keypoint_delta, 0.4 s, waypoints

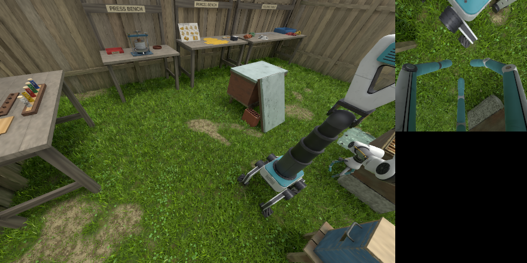R 1107 920 477, 0 100 1, 73 0 68, 45, tips 0 -29 200, 25 15 200, -24 14 200. Base. Camera 1446, 3 72 70, 100 -5 0

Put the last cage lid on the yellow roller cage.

R497498505501500498501500498 B528496504
